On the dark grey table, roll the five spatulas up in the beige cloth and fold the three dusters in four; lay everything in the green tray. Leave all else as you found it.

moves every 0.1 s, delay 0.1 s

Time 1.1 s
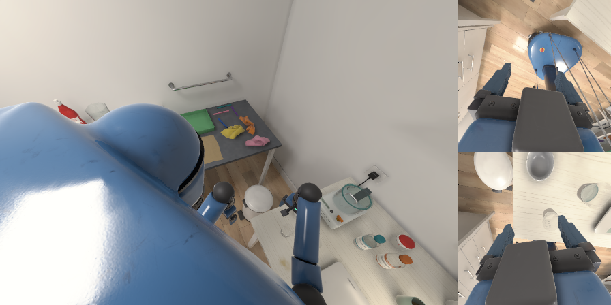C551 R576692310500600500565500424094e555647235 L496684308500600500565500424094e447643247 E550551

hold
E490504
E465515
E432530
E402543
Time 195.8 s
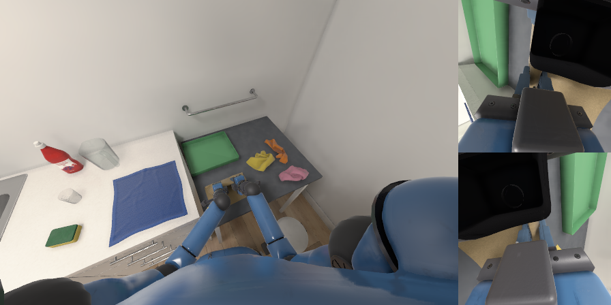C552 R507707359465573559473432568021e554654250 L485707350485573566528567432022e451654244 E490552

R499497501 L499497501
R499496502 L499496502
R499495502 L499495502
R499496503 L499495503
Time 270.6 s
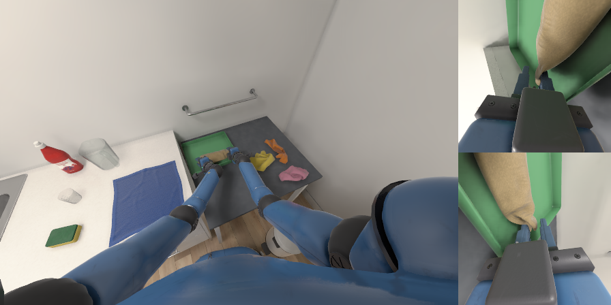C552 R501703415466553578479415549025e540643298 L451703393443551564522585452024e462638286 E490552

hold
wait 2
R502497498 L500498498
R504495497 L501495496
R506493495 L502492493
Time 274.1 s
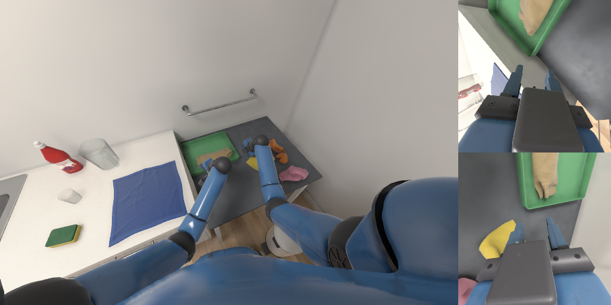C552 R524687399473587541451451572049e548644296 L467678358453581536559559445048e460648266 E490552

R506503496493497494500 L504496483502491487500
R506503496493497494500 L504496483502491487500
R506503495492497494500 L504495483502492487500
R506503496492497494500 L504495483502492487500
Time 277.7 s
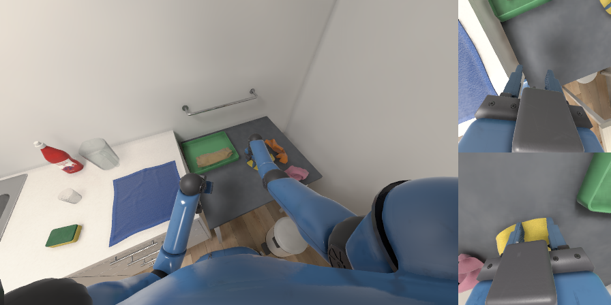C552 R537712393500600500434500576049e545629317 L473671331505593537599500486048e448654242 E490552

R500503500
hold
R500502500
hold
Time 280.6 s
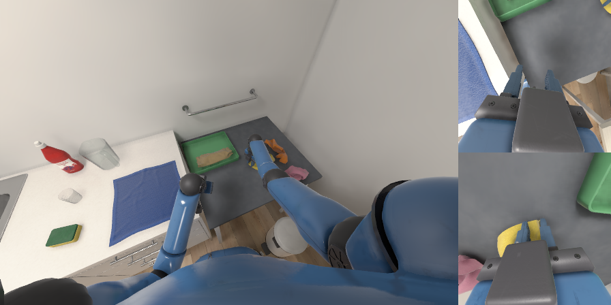C552 R537713394500600501434500576022e545629318 L473671331505593537599500486048e448654243 E490552

R500503499500500500497
R500504499
R501504499500500500497
hold
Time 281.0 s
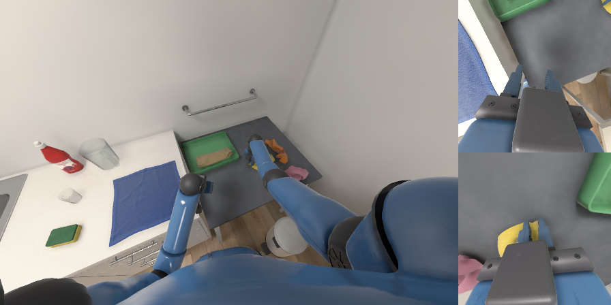C552 R537713394500600501434500575016e545629318 L473671331505593537599500486048e448654243 E490552

R500503499499500500497
hold
R500504499500500500497
hold
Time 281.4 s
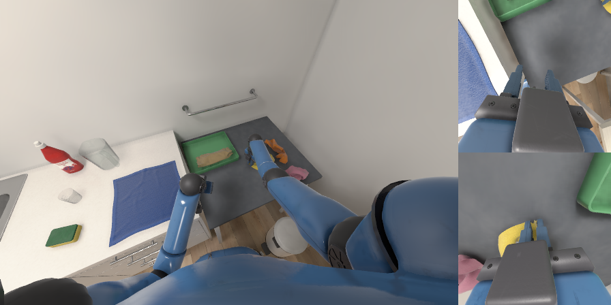C552 R537713394500600500434500575010e545628319 L473671331505593537599500486048e448654243 E490552

R501504498500500500497
hold
R500504499499500500497
hold
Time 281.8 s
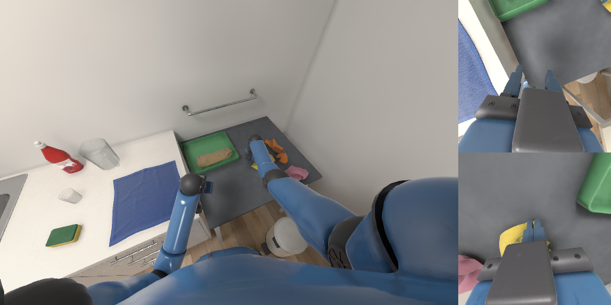C552 R537713394500600501434500575003e545629318 L473671331505593537599500486048e448654243 E490552

hold
hold
hold
R501503498500500500509
hold
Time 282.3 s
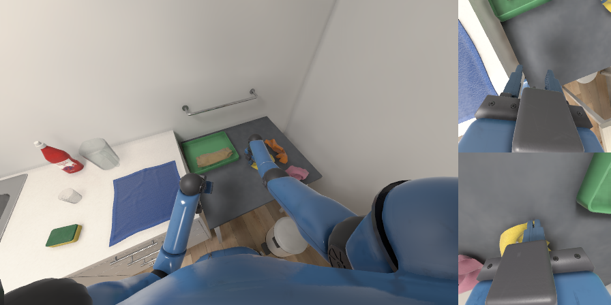C552 R537713394501600500434500576003e545628319 L473671331505593537599500486048e448654243 E490552

R500504499
R500504499499500500500
hold
hold
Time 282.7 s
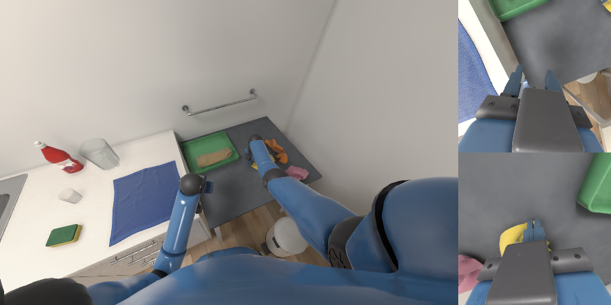C552 R537713394501600500434500576003e545628319 L473671331505593537599500486048e448654243 E490552

L500500501
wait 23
R500503498500500500505
hold
hold
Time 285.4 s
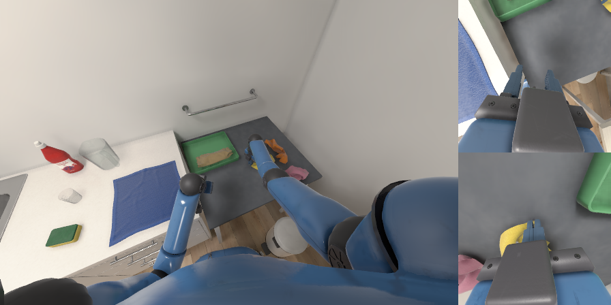C552 R537713394501600501435500576003e545629318 L473671331505593537599500486048e448654243 E490552

R500502499
R500496498499501500500
R500487497499502501500
R498477496500503501500
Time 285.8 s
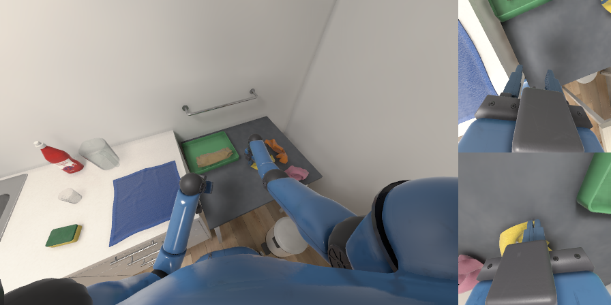C552 R537712393501600500435500576003e545629317 L473671331505593537599500486048e448654243 E490552

R497470494501505501500
R496468493503509503500
R495469494505513505500
R494471494506515505500
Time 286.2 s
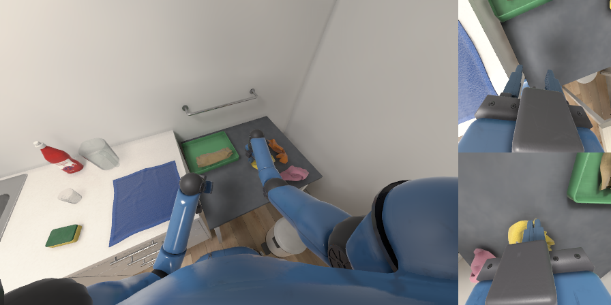C552 R536700391498600503442497581003e546636310 L473671331505593537599500486048e448654243 E490552

R494471494507515505500
R494471494507514505500
R494471494506514505500
R494471494506514505500
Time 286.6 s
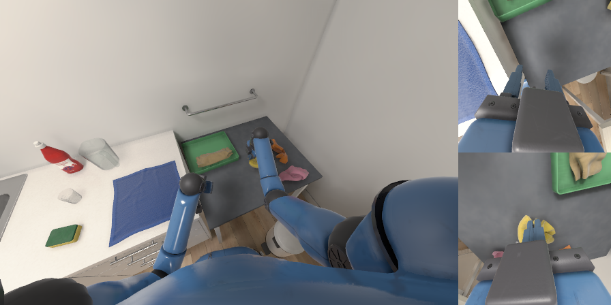C552 R534687388492599514462484591003e547642301 L473671331505593537599500486048e448654242 E490552

R495471495506515506500
R495472494506515506500
R494472495506514506500
R492475495505513507500
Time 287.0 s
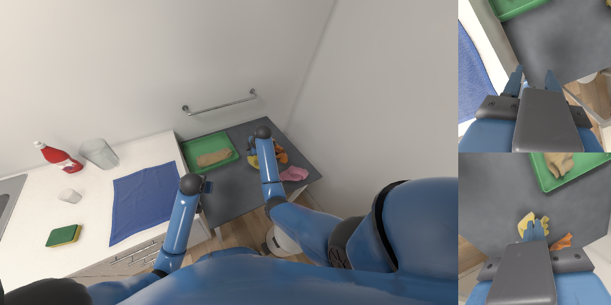C552 R531675386488596526485472595003e547645296 L473671331505593537599500486048e448654243 E490552

R490476496505512509500
R490478496505512510500
R490478496505512510500
R489477496505512510500
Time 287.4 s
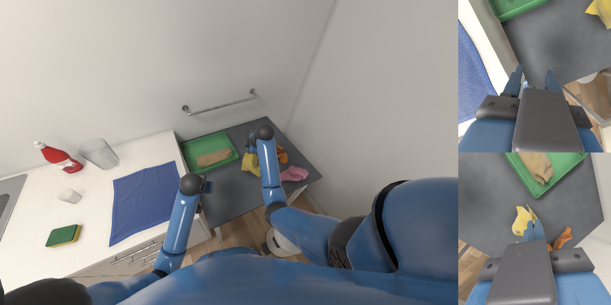C552 R527664384483592536507465593003e547646292 L473671331505593537599500486048e448654243 E490552

R490477496505513510500
R490477496504513510500
R490477496504512510500
R491477496505512510500
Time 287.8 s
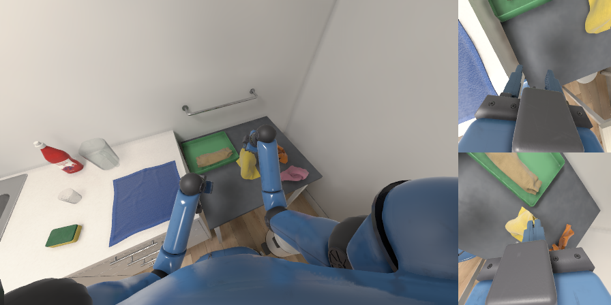C552 R523653382477585547531461587003e546648289 L473671331505593537599500486048e448654243 E490552

R491477496505512510500
R490476496505512509500
R490477497505512509500
R490479497504511511500
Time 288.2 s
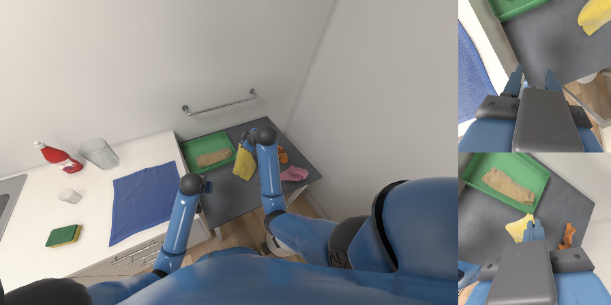C552 R518643380475578557552461576003e545649286 L473671331505593537599500486048e448654243 E490552

R489481497503510513500
R489482498503509514500
R488482498503508514500
R488482497503508514500
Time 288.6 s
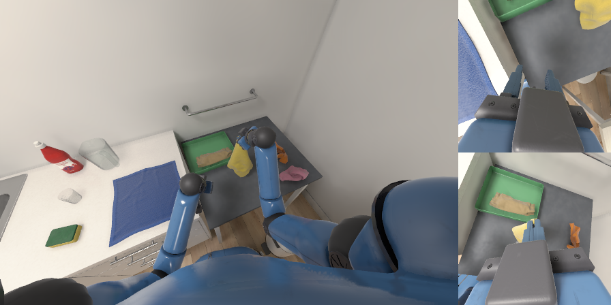C552 R514634379471569566570469564003e545649285 L473671331505593537599500486048e448654243 E490552

R489482497503508514500
R489482498503508514500
R488482498503509514500
R489482497503509514500
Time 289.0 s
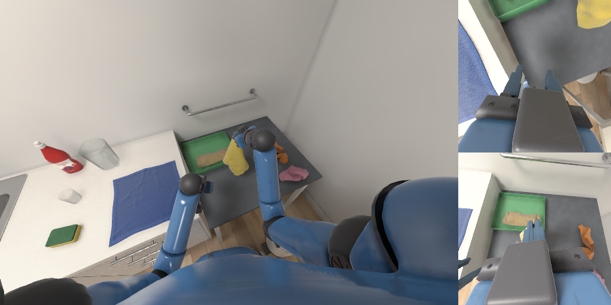C552 R509626378465559573583482554003e544650283 L473671331505593537599500486048e448654243 E490552

R490482497503508513500
R492485498503506511500
R493490499502504508500
R497495499501503504500
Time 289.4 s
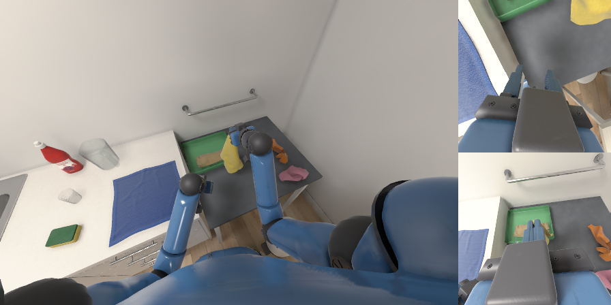C552 R504619377464549579590497543003e543650281 L473671331505593537599500486048e448654243 E490552

hold
hold
hold
hold
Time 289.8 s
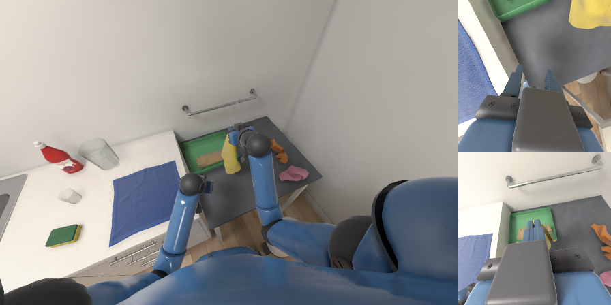C552 R503618377464547581591500540003e542650280 L473671331505593537599500486048e448654243 E490552

hold
hold
R500499500
hold
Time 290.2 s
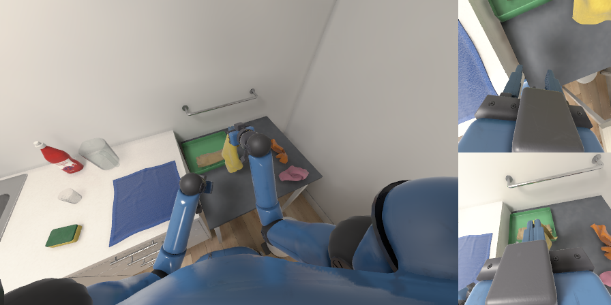C552 R503618377464547581591500540003e542650280 L473671331505593537599500486048e448654243 E490552

hold
R500500500
hold
hold
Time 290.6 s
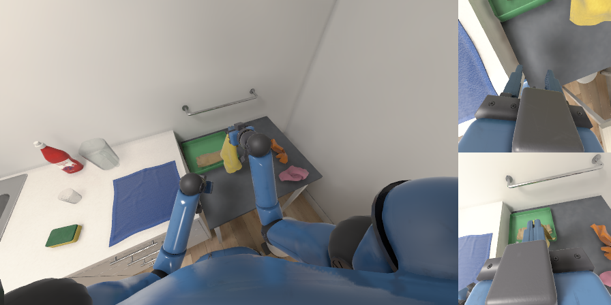C552 R503618377464547581591500540003e542650280 L473671331505593537599500486048e448654243 E490552

hold
hold
hold
hold
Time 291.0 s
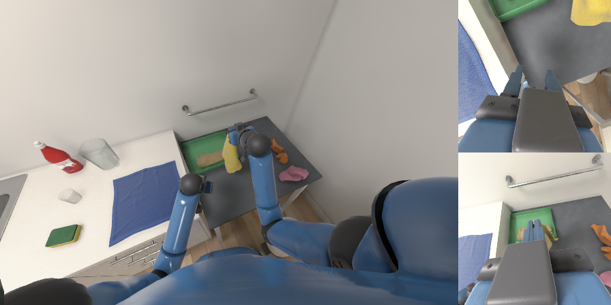C552 R503618377464547581591500540003e542650280 L473671331505593537599500486048e448654243 E490552

hold
hold
hold
hold
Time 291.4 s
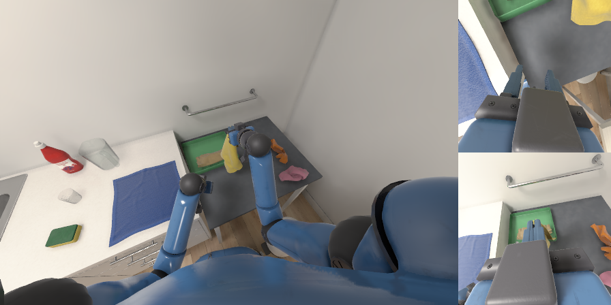C552 R503618377464547581591500540003e542650280 L473671331505593537599500486048e448654243 E490552

hold
hold
hold
hold
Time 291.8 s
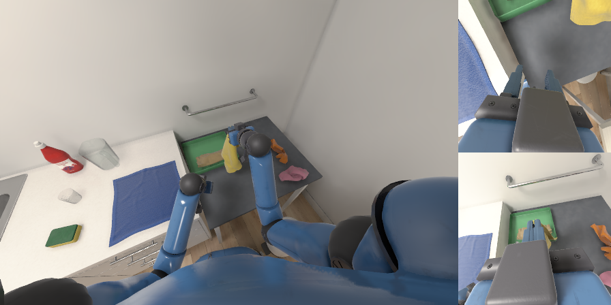C552 R503618377464547581591500540003e542650280 L473671331505593537599500486048e448654243 E490552

hold
hold
hold
hold
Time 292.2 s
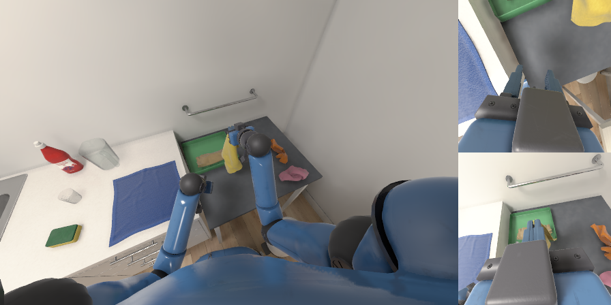C552 R503618377464547581591500540003e542650280 L473671331505593537599500486048e448654243 E490552

hold
hold
R501500500502497500500 L501499501501501500500
R502501500503494499500 L501499502502503499500
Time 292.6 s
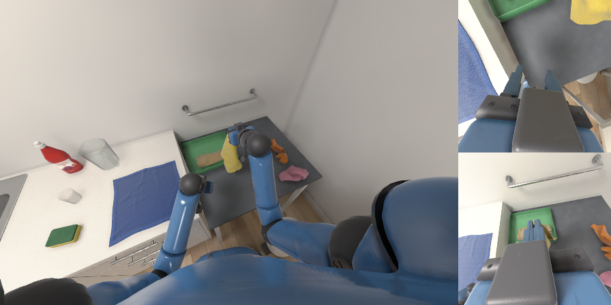C552 R503618377464547581591500540003e542650280 L473671331505593537599500486048e448654243 E490552

R504502500504491497500 L502499502504506498500
R505503499506489496500 L502498503505507498500
R505502499506488497500 L502498504506508498500
R505502499506487497500 L503498504506508498500
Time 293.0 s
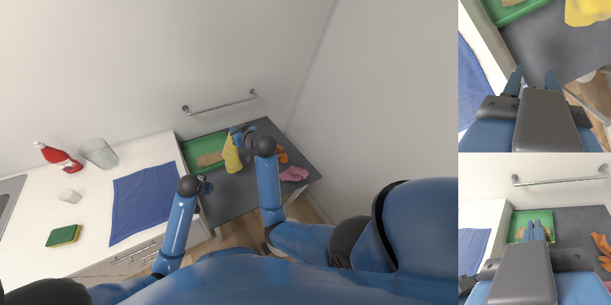C552 R505619377456544578585493552003e545651278 L474670332510590541598499478048e447654240 E490552

R505503500506487496500 L503498503505508498500
R505504500506487496500 L502498503505508498500
R505503499506487496500 L502498504506508498500
R505503499507488496500 L503498503506507498500
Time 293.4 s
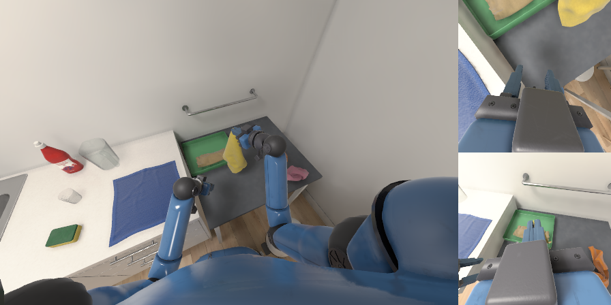C552 R507620377443540572573484567003e549652277 L475669334519586547594498466048e446655237 E490552

R505503499506488496500 L502497503506507497500
R505503498506487496500 L502497503506508497500
R505503498506487496500 L503498503505508498500
R505503499506487496500 L503498503505508498500
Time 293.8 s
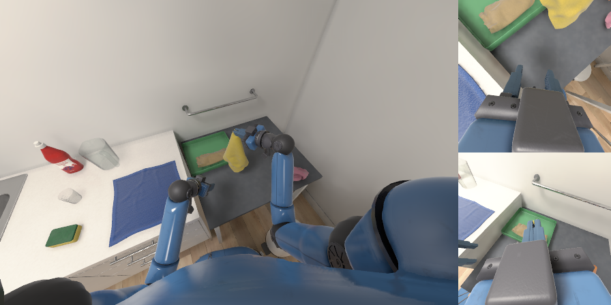C552 R509622376432537564557473577003e551652278 L476668336528581552589498455048e445655234 E490552

R505504499506487496500 L503498503506508498500
R506503499506487497500 L503498503506508498500
R505503499507488498500 L503498504505508497500
R505503499507488498500 L503499506504508496500
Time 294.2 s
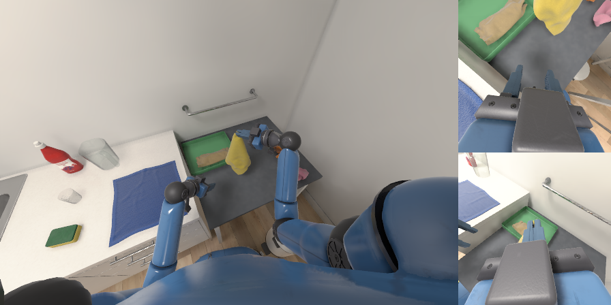C552 R511623375423535553540462584003e553651281 L477668337536575554583500444048e445654232 E490552

R505503500507488499500 L504499508504508495500
R505503501508488500500 L504499508504508495500
R506503500508487500500 L504499508504509495500
R506503500508487500500 L503499507504509495500
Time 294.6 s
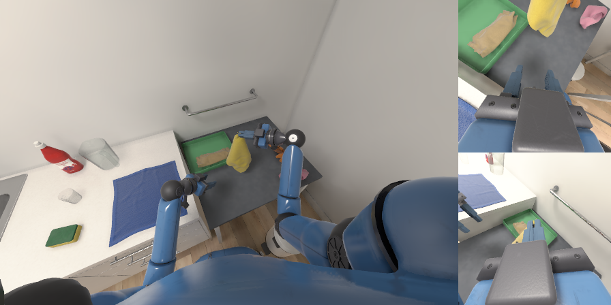C552 R514625375414531541524452584003e556649284 L479667340548569554575498434048e446655234 E490552

R506503500508488500500 L503500507504508495500
R505503500508488500500 L504500507504508495500
R505503499507488499500 L504499507505508496500
R506503499507488499500 L503499507505508496500
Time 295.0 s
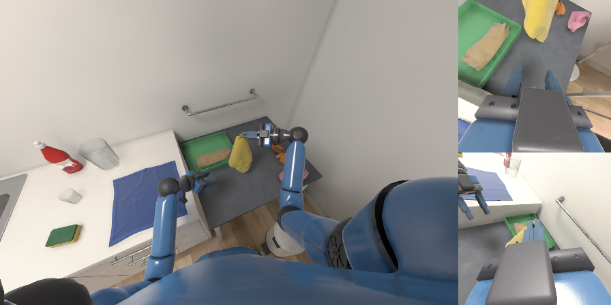C552 R516626375408526528507441581003e558647289 L480667343560562551566497425048e446655237 E490552

R506503500508488500500 L503499507504509495500
R506503500508487500500 L504499507504509495500
R506504499508487500500 L504499506504508495500
R506504499507488500500 L503499506504508496500
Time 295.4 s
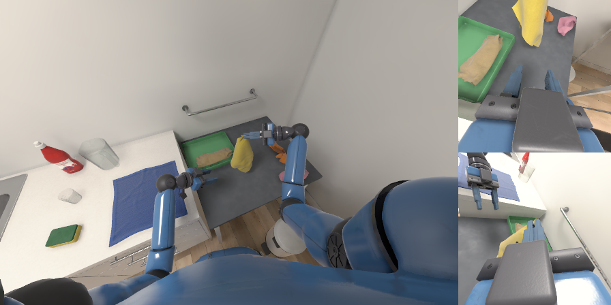C552 R519628375404524513492432573003e560644296 L482667346571554546555499417048e445654242 E490552

R505503499506491499500 L502500505503507497500
R504501500505493499500 L502499504502505497500
R502500500
hold
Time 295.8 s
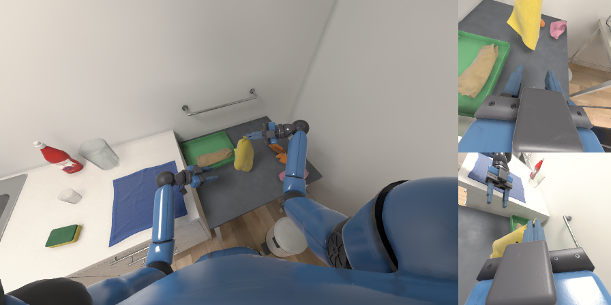C552 R521629375403524500482426564003e562641301 L483667349578548540546500411048e445654247 E490552

hold
hold
hold
hold
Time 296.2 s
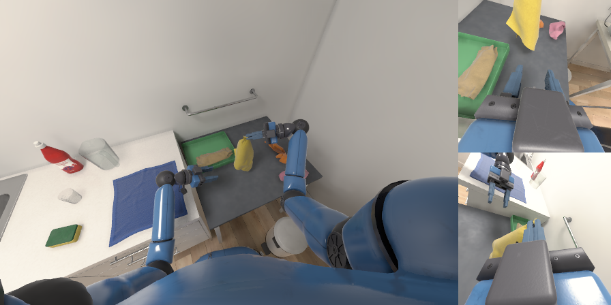C552 R521629375403524500481426564003e562641302 L483667349578547540546500411048e445654247 E490552

hold
hold
hold
hold
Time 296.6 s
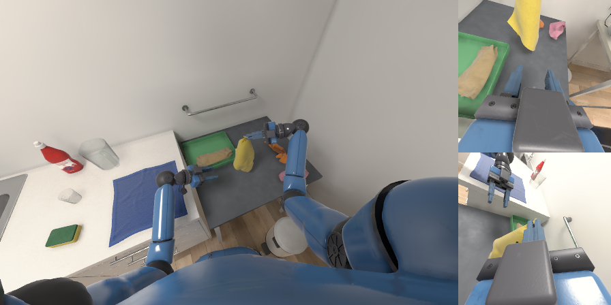C552 R521629375403524500481426564003e562641301 L483667349578547540546500411048e445654247 E490552

hold
hold
hold
hold
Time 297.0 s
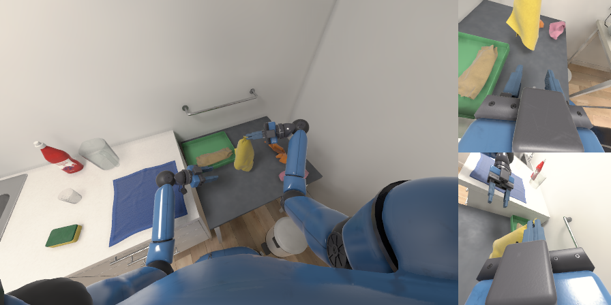C552 R521629375403524500481426564003e562641301 L483667349578547540546500411048e445654247 E490552

hold
hold
R499500497503499501500 L499499501500502500510
R498500494505498501500 L498499503500505500500
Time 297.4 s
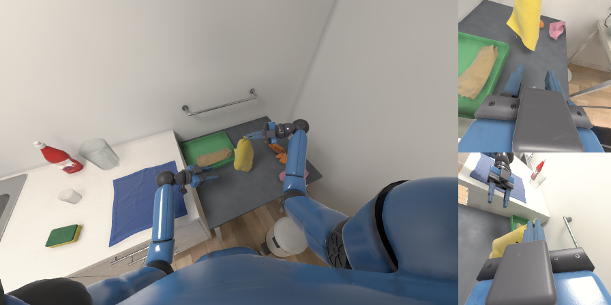C552 R521629375403524500481425564003e562641301 L483667349579547540545500411048e445654247 E490552

R498501491508497501500 L497498505500507501500
R497501489510497502500 L496498506500509501500
R496501488511497503500 L496498506500510500500
R496500487511496503500 L496497507500510500500
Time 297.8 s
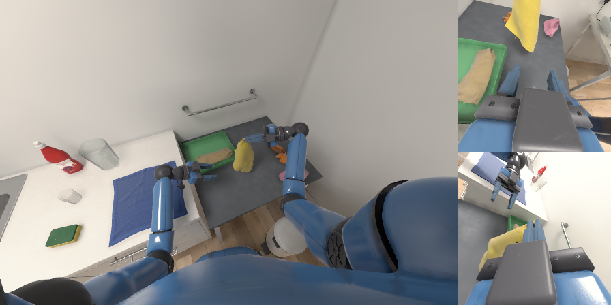C552 R520629371402522499481417553003e561643298 L482666351582548530535500406058e444653254 E490552

R497500487511496502500 L496497507500510501500
R497500488511496502500 L496497506500510501500
R497501488511496502500 L496497506500510501500
R496501487511497502500 L496497507500510501500
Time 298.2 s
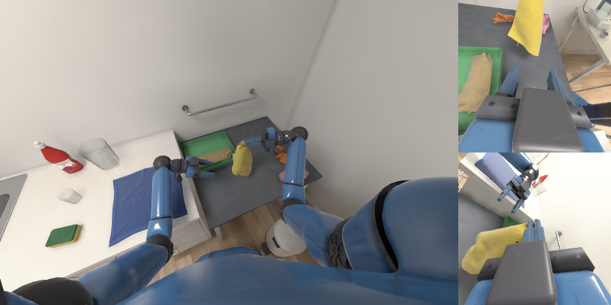C552 R519630366402519497481409537003e560645294 L480665354586548517520500402058e442650265 E490552

R496500487511497503500 L496497507500510500500
R497500487511496503500 L496497506500510500500
R497501488511496502500 L496497506500510501500
R496501488511496502500 L495497506500510501500
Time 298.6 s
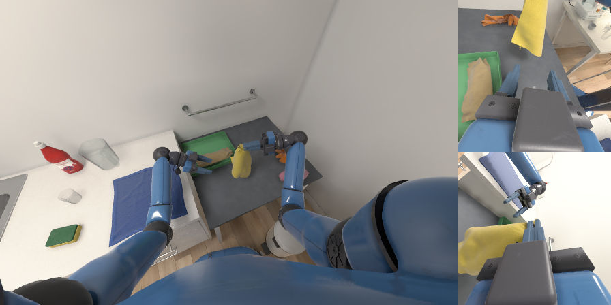C552 R517630360401516495483403520003e559647290 L478664357587549504504500400058e440645275 E490552

R496500487511496502500 L495498507500510501500
R497501488510497502500 L496498507500509501500
R498501490508498502500 L497498505500507501500
R499500493506498502500 L497498503500505501500
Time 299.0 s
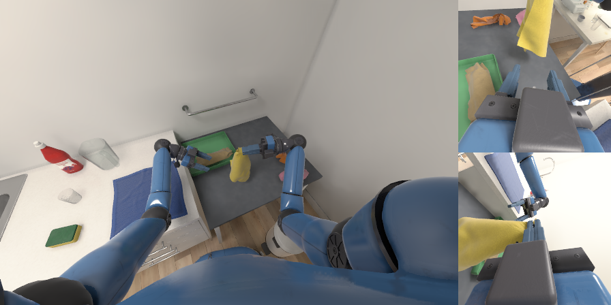C552 R515631355401514492486401503003e558649286 L476663360586550491490500401058e438639285 E490552

R499500496504498501500 L499498501500503500500
L500499500
R500499500
hold
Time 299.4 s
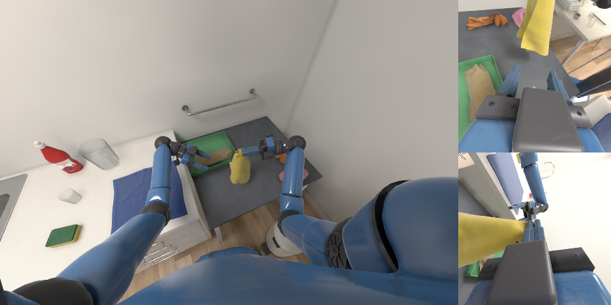C552 R515631353401513491487401498003e558649285 L476662361586550488486500401058e438637289 E490552

hold
hold
hold
hold
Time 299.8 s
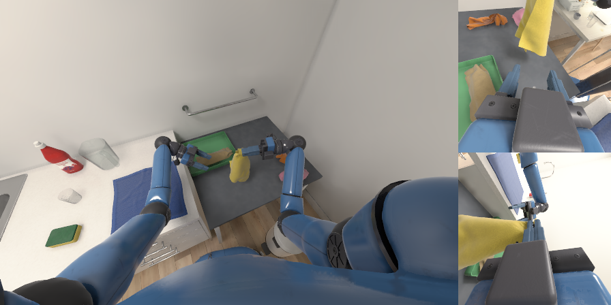C552 R515631353401513491487401498003e558649285 L476662361586550488486500401058e438637289 E490552

hold
hold
hold
hold
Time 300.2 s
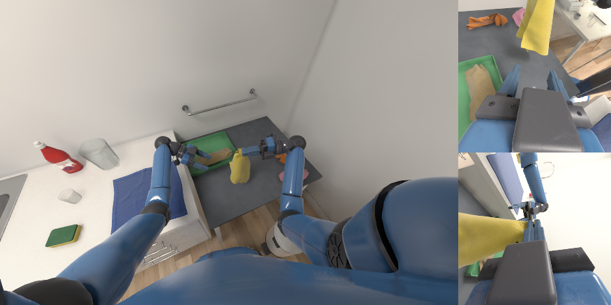C552 R515631353401513491487401498003e558649285 L476662361586550488486500401058e438637289 E490552

hold
hold
hold
hold
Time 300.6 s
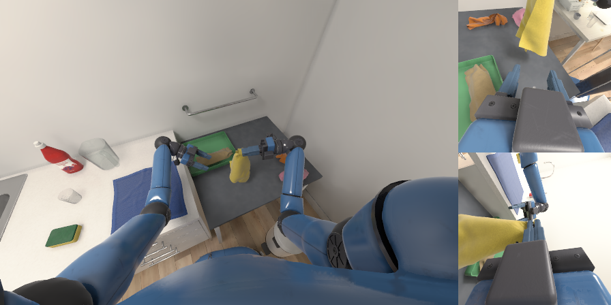C552 R515631353401513491487401498003e558649285 L476662361586550488486500401058e438637289 E490552

hold
hold
hold
hold
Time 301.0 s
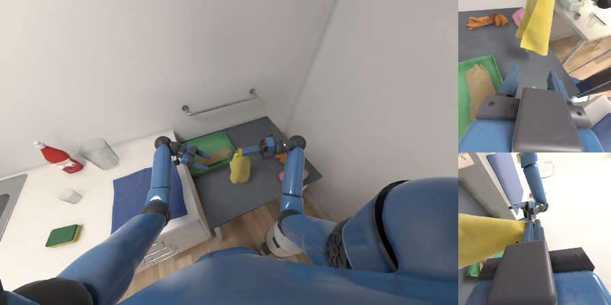C552 R515631353401513491487401498003e558649285 L476662361586550488486500401058e438637289 E490552

hold
hold
hold
hold
